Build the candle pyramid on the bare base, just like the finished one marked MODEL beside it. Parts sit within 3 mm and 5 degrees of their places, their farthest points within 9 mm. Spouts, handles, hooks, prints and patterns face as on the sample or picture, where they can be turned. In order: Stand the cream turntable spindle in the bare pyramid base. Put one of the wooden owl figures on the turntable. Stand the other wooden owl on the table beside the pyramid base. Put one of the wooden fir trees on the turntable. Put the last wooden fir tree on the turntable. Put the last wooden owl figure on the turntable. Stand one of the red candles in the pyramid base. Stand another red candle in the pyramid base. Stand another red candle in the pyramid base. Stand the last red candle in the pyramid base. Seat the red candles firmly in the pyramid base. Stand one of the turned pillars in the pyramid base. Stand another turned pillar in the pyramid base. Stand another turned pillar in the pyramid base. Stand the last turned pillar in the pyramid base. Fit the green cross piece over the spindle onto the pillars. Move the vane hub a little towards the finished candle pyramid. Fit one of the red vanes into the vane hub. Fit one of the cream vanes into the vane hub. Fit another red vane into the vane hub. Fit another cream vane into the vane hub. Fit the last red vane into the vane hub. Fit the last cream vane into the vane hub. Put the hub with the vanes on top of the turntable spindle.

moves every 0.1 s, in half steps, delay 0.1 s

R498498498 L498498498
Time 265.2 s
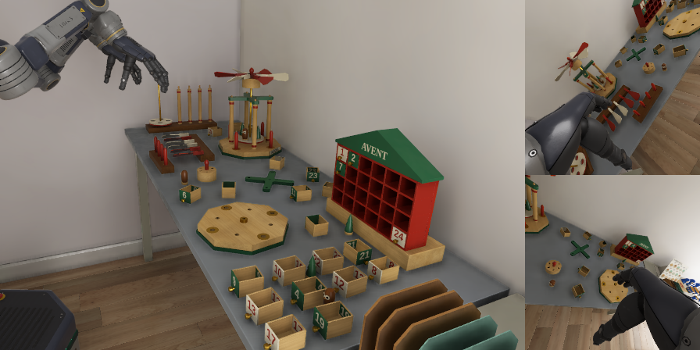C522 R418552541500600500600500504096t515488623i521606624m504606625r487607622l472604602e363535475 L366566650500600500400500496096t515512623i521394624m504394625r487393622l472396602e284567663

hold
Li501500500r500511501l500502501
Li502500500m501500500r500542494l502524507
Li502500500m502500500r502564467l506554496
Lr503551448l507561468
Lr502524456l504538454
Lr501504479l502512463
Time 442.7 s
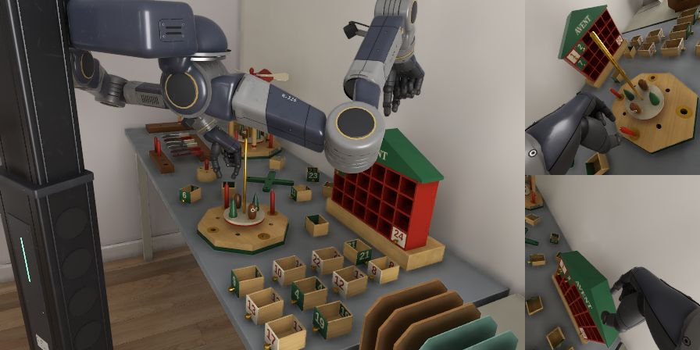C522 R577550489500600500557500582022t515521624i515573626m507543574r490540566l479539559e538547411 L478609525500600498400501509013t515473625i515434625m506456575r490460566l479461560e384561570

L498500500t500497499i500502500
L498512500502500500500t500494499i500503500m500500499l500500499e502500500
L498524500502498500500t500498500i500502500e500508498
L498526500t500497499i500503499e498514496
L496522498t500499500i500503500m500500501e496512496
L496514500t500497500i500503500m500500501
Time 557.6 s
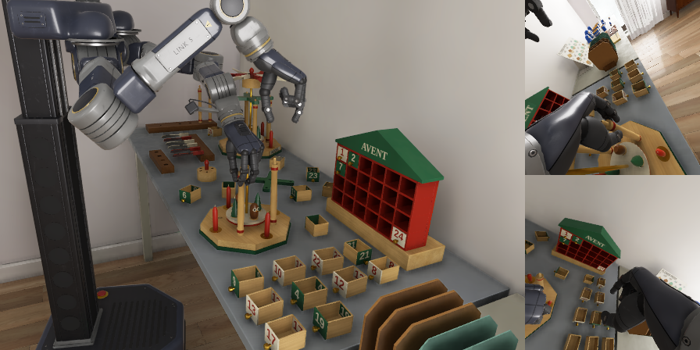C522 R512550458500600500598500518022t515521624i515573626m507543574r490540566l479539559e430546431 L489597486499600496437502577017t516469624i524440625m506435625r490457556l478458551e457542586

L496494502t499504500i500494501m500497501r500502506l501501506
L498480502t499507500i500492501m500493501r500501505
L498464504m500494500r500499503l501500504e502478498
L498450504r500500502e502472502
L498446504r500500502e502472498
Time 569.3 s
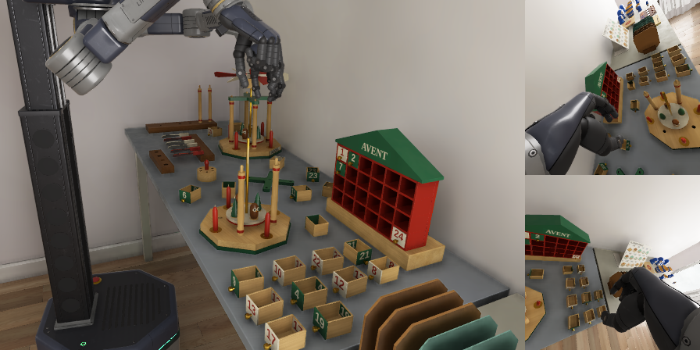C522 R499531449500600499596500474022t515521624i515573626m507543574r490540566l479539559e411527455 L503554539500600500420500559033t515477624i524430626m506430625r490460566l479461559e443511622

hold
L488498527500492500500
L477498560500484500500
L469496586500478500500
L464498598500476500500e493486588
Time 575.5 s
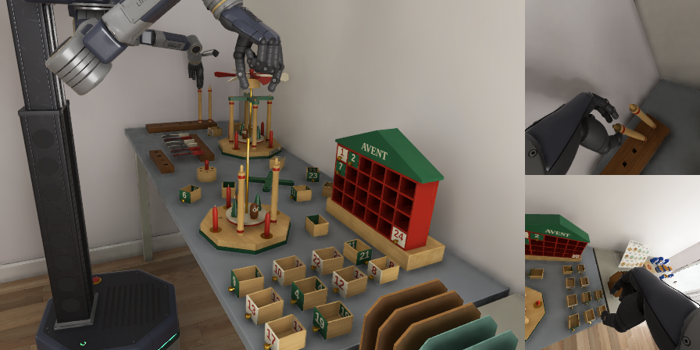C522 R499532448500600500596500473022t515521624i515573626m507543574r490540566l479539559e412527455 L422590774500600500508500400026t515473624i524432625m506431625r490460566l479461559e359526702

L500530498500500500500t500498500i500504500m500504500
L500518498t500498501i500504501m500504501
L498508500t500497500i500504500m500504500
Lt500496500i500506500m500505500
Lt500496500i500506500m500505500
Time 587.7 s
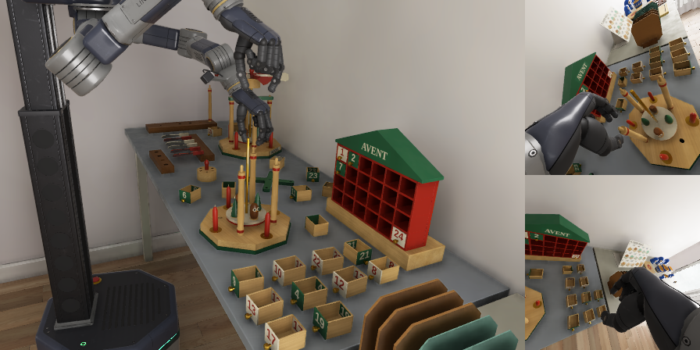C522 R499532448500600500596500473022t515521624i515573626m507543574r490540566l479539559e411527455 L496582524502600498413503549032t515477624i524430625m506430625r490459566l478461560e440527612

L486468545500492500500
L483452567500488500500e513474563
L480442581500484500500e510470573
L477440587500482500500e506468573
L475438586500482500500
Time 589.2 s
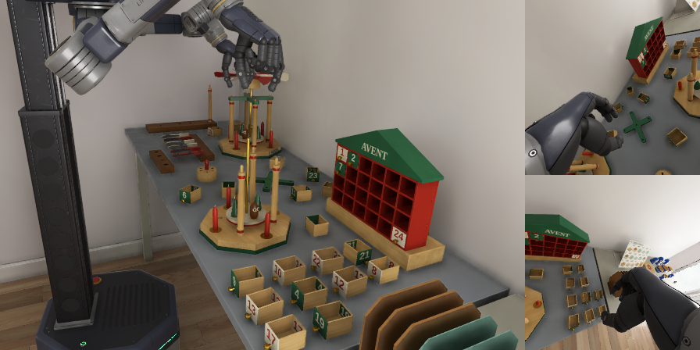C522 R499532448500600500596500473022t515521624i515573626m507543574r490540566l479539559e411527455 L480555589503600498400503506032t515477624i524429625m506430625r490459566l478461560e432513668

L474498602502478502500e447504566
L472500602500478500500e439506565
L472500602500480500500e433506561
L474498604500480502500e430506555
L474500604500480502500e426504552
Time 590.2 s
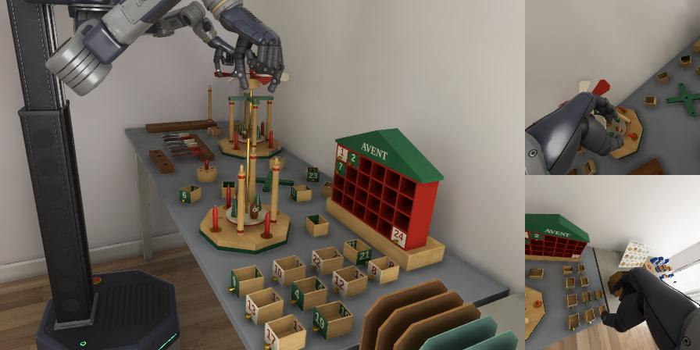C522 R499532448500600500596500473022t515521624i515573626m507543574r490540566l479539559e412527455 L467555646502600500406502466032t515477624i524429625m506430625r490459566l478461560e392516700

L474500604500478500500
L474500604502478500500
L474500602502480500500e431508507
L474500602500480500500e438502501
L474500602500478500500e444506500
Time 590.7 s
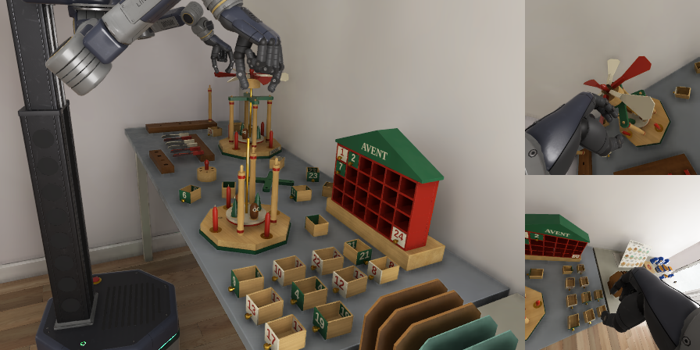C522 R499532448500600500596500473022t515521624i515573626m507543574r490540566l479539559e412527455 L460555674502600500415501448032t515477624i524429625m506430625r490459566l478461560e371519704

L474500602500478500500e454506496
L474500602500480500500e460504495
L474498602500480500500e466500495
L474500602500478500500e474504496
L474498602502478500500e480504496
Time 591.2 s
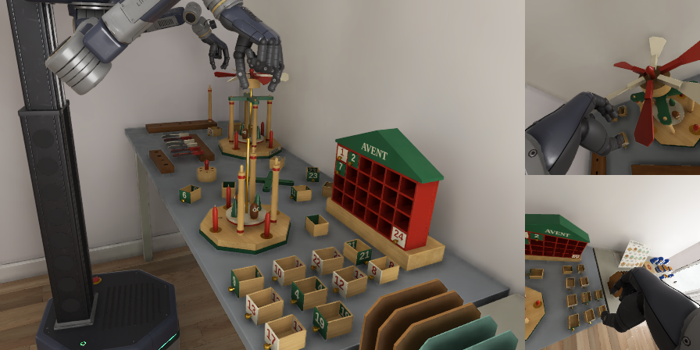C522 R499532448500600500596500473022t515521624i515573626m507543574r490540566l479539559e412527455 L453555703501600500426500432032t515477624i524429625m506430625r490459566l478461560e357520703

L474500602502480500500e486500497
L474502600500480500500e488496499
L472506600500480500500e496498500
L474512600500478500500e504502500
L476522598502480500500e508506501
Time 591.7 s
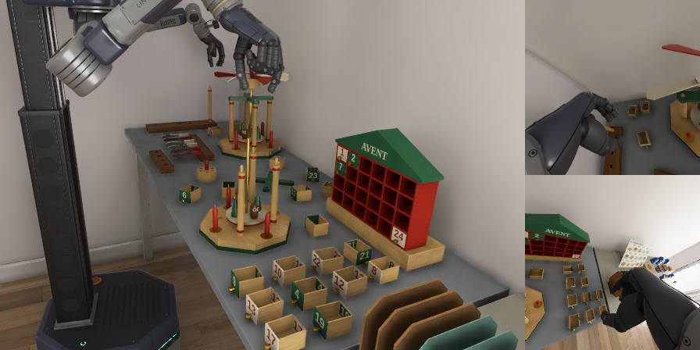C522 R499532448500600500596500473022t515521624i515573626m507543574r490540566l479539559e412527455 L446556731500600499441500419032t515477624i524429625m506430625r490459566l478461560e353521702

L475536594502480500500e512516501
L475546590500480500500e516518501
L479552587500482500500
L480556583502484500500
L480560581502484500500
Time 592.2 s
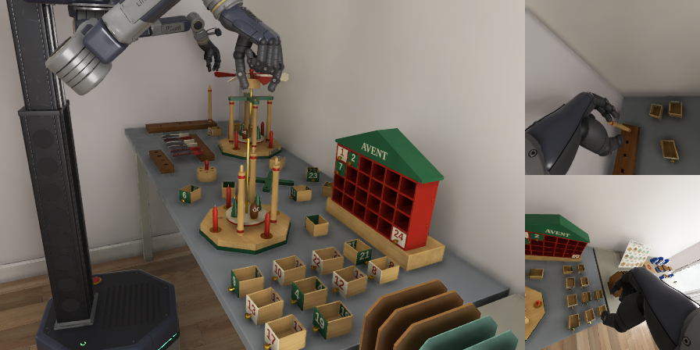C522 R499532448500600500596500473022t515521624i515573626m507543574r490540566l479539559e412527455 L440566757500600499458499409032t515477624i524429625m506430625r490459566l478461560e357524702

L480560579502484498500
L482554575502484498500e542514501
L485542559502486500500e540504501
L491528539502492500500
L495514518502496500500
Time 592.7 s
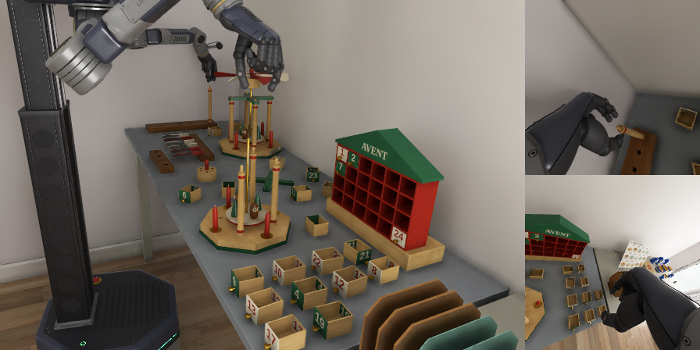C522 R499532448500600500596500473022t515521624i515573626m507543574r490540566l479539559e412527455 L435581778500600499472499404032t515477624i524429625m506430625r490459566l478461560e366529703

L498502504
hold
hold
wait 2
L500500498
hold
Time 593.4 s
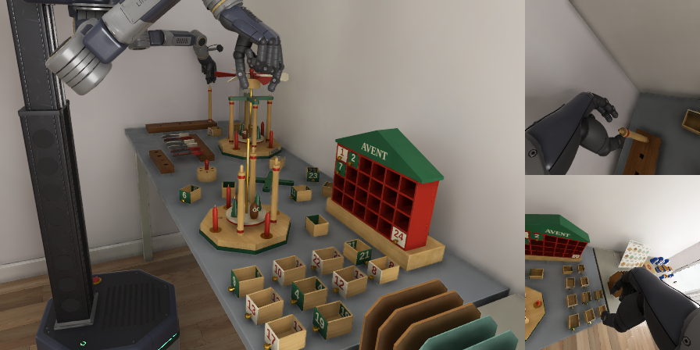C522 R499532448500600500596500473022t515521624i515573626m507543574r490540566l479539559e412527455 L435583780500600500473500404032t515477624i524429625m506430625r490459566l478461560e368530702

L500498498
hold
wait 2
L494518498t500498500i500501500m500501500
L490536495t501493499i500503499m500503499r500500498l501500498
L490542495t500498500i500501500m500501500r500501500l501500500
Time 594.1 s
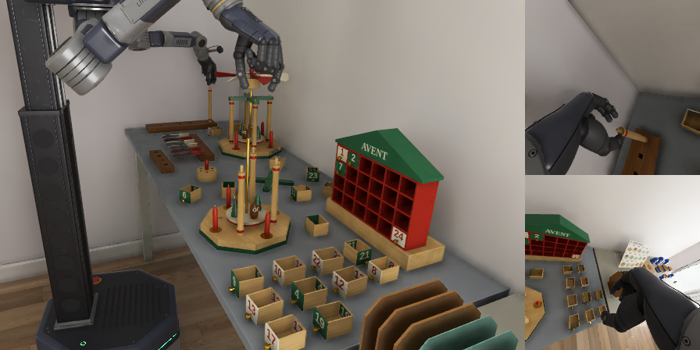C522 R499532448500600500596500473022t515521624i515573626m507543574r490540566l479539559e412527455 L435586780500600500473500404031t515476624i524430625m506430625r490459566l478461560e368531702

L494538500500500498500t500495499i500503499m500503499r500500499l500500499
L496536500t499500500i500499500m500500501r500500501l500500501
L498530498t500496500i500502500m500502500r500500499l500500499
L498518498t500498501i500502501m500504501r500500501l500500501
L498506500m500505500
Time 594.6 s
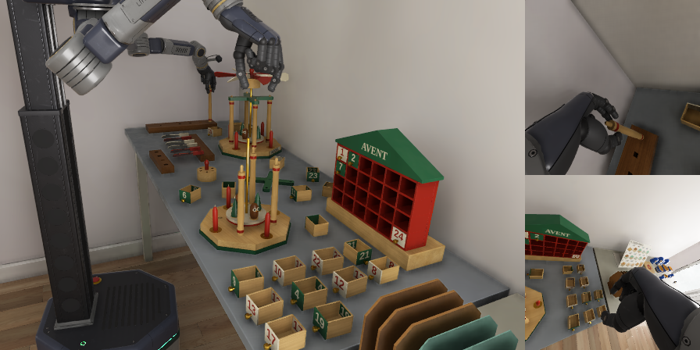C522 R499532448500600500596500473022t515521624i515573626m507543574r490540566l479539559e412527455 L434596780501600500473500404023t515471624i524432625m506433625r490460565l479461559e368536701

Lt500497500i500504500m500505500
Lt500495500i500506500m500505500
Lm500505500
Lt500496500i500505500m500505500
Lt500501500i500506500m500500499
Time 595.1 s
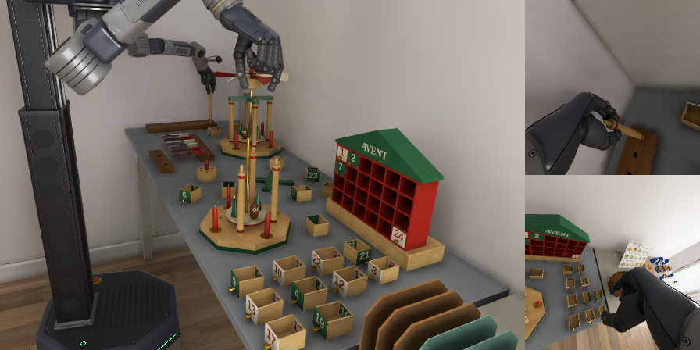C522 R499532448500600500596500473022t515521624i515573626m507543574r490540566l479539559e412527455 L434596780501600500473500404013t515467625i524439626m506440626r490460566l478461560e369537701

Li500504500
Lt500494498i499502499m500503499r500500499l501500499
Lt501487497i499502499m500506499r500500497l501500497
Lt501491498i499500499m500504499
Lt501492498i500502499r500500497l501500497
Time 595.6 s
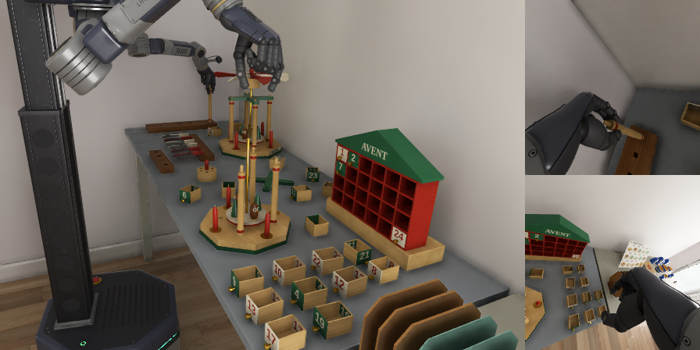C522 R499532448500600500596500473022t515521624i515573626m507543574r490540566l479539559e412527455 L434596780501600500473500404011t515466625i524440626m506441626r490460565l479461558e369537701

Lt501492497i499504498m500505498r500500497l501500497
Lt500491497
Lr500500497l500500498
Lm499505498r500500497l500499498
Ll500499498
Lr500499497l500499498
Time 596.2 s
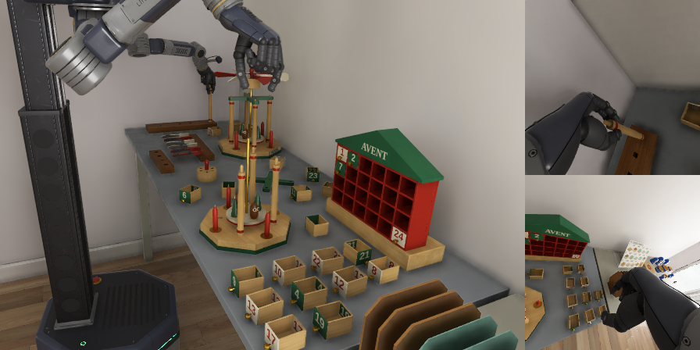C522 R499532448500600500596500473022t515521624i515573626m507543574r490540566l479539559e412527455 L434596780501600500473500404011t515466624i523440625m507441625r490460560l479461554e369537701

L496490498t501488496i499506498m500507497
L496474498t501487496l500499499
L498462500r500499499l500499499
L498462500e499476508
L498474500
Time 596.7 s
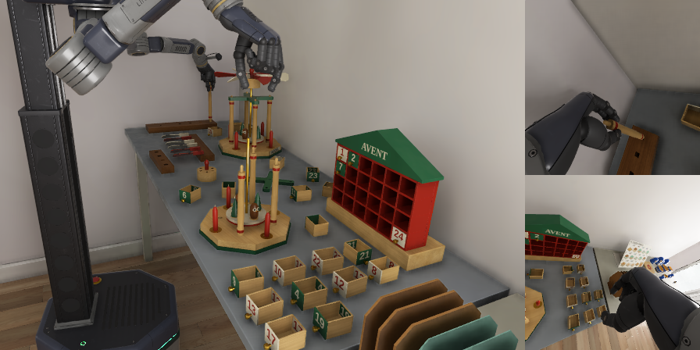C522 R499532448500600500596500473022t515521624i515573626m507543574r490540566l479539559e412527455 L434592780501600500473500404010t515466624i523440625m506441625r490459557l478459552e368535701

L498488498r499499499
hold
hold
L500484478500502502500
L502468452500508502500
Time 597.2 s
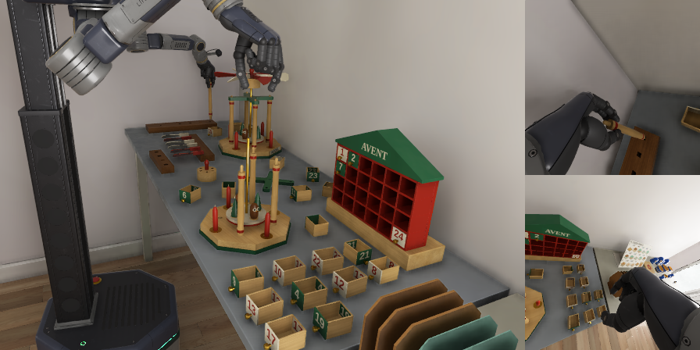C522 R499532448500600500596500473022t515521624i515573626m507543574r490540566l479539559e412527455 L434589780501600500473500404010t515466624i523441625m506441625r490458556l478459551e367532702

L503454432502512502500
L504446418502512502500t501486495m499508496r500499500l500499500
L505442410502514502500t501484495i499507498m499509496e458480499
L507442410502516502500e464474499
L507444410502516502500e468476498
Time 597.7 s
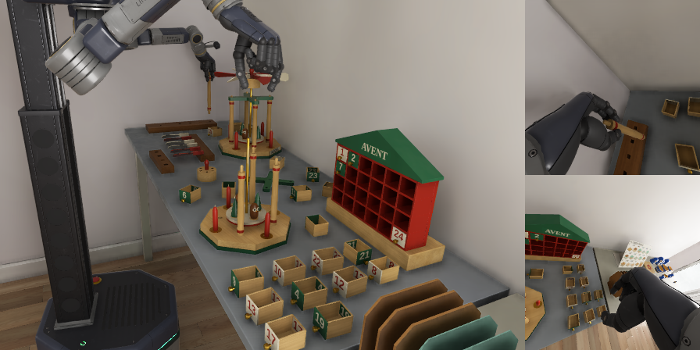C522 R499532448500600500596500473022t515521624i515573626m507543574r490540566l479539559e412527455 L435576761499600502464501407010t515466624i523440625m506442625r490457556l478458551e355529701

L507444410500514502500e476476498
L505448408500514502500e482478499
L505452406500516502500e484478499
L506464402500518502500e490482499
L506474398500520502500e492486499
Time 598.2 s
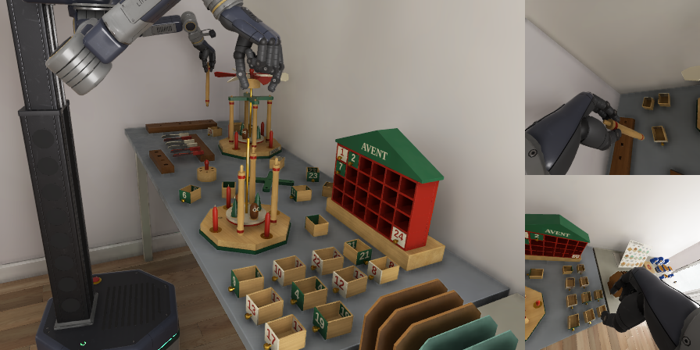C522 R499532448500600500596500473022t515521624i515573626m507543574r490540566l479539559e412527455 L437562736497600505451503413009t515465624i524441625m506441625r490457556l478458551e347523701

L506488396500520502500e498496500
L506498396498520502500e504502500
L506504396498522500500e508506501
L504508398498522500500e508504503
L504510396498522500500t500490497i499505499m500507497e520504504
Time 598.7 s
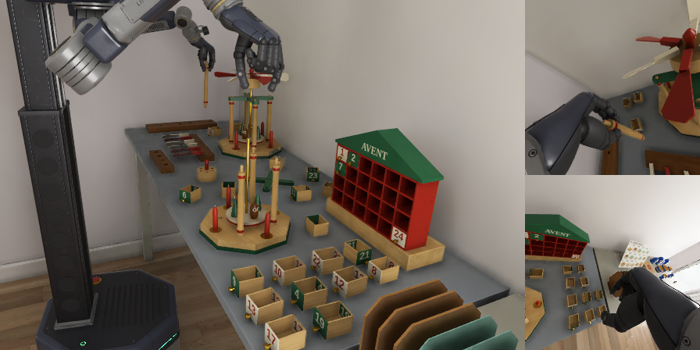C522 R499532448500600500596500473022t515521624i515573626m507543574r490540566l479539559e412527455 L439559708497600506435502424009t515465624i524441625m506441625r490457556l478458551e347522700

L504510396498520500500e528504506
L504512396498520500500e533506509
L504510398498522502500t500488496i499505498m500508496e545502510
L506508398498522502500t500486496i499506498m500509496e557500510
L504510398498520500500e568500507
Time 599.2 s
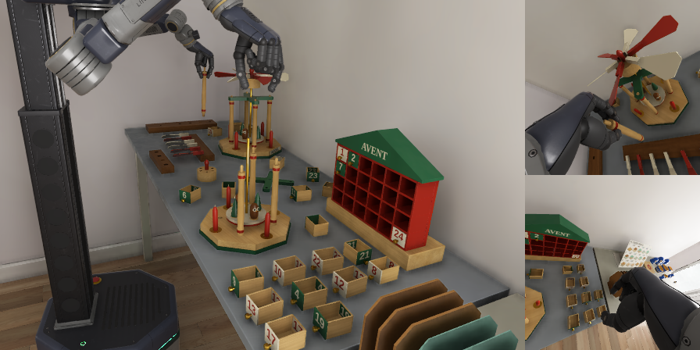C522 R499532448500600500596500473022t515521624i515573626m507543574r490540566l479539559e412527455 L441562679498600505421502439010t515466624i524441626m506441625r490457556l478458551e355523702

L504510396498520500500t500484495i499507498e578502506
L504510398498520500500e588504501
L504510398498522500500e599502492
L504510398498522502500e610502482
L504510398498520502500e616502473
